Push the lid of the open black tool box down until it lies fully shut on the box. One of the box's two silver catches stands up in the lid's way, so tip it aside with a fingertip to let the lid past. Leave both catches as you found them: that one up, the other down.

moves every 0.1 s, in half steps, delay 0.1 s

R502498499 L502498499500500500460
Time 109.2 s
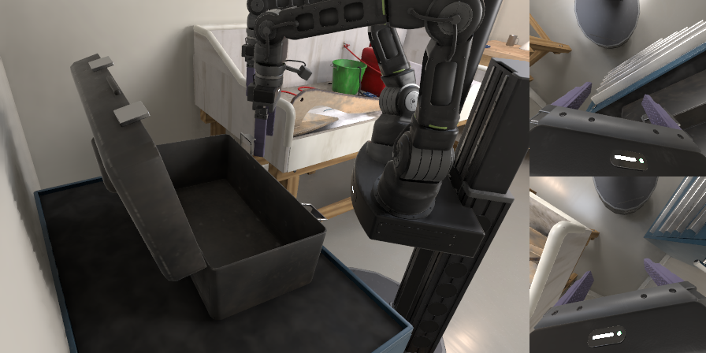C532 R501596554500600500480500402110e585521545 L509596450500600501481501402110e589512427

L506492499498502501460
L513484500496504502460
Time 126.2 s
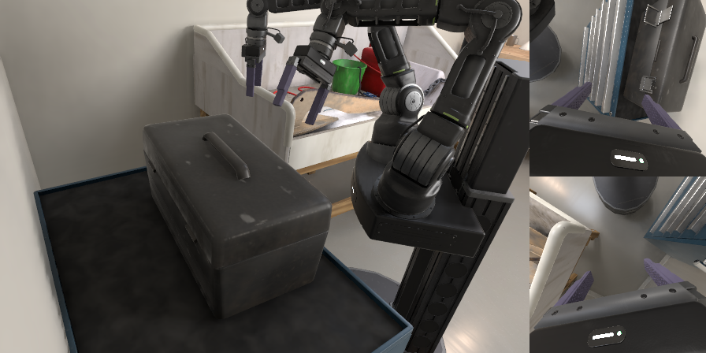C532 R501596554500600500480500402110e584521545 L527578458469583454425449458110e626518455

hold
hold
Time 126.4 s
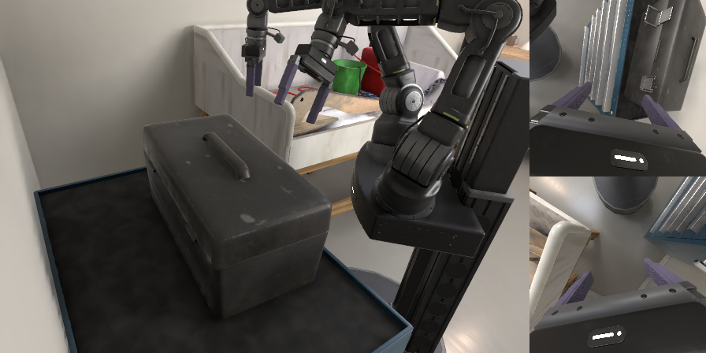C532 R501596554500600500480500402110e584521545 L527578458468583454426448458110e626518455

hold
hold
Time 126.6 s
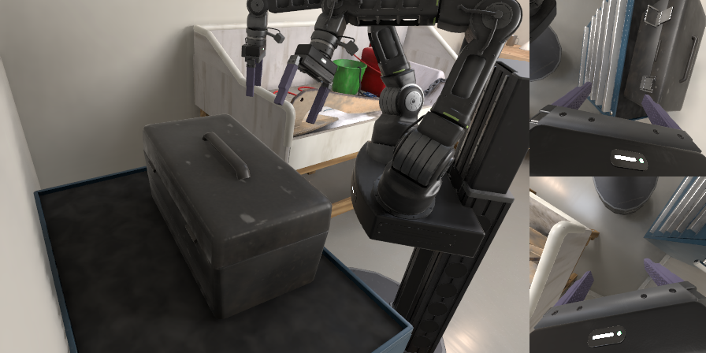C532 R501596554500600500480500402110e584521545 L527578458468583454426448458110e626518455

hold
hold
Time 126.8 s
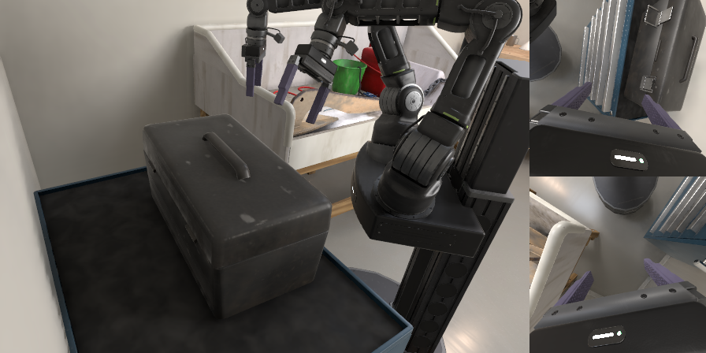C532 R501596554500600500480500402110e584521545 L527578458468583454426448458110e626518455

hold
hold
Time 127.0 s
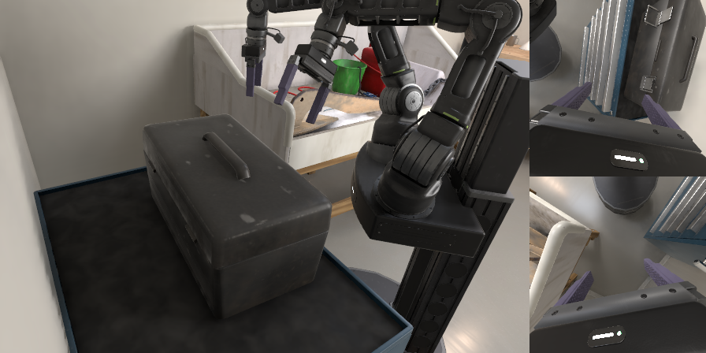C532 R501596554500600500480500402110e584521545 L527578458468583454426448458110e626518455

hold
hold
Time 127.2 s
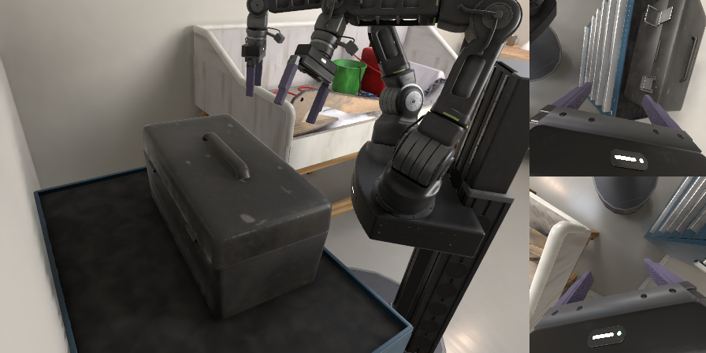C532 R501596554500600500480500402110e584521545 L527578458468583454426448458110e626518455

done
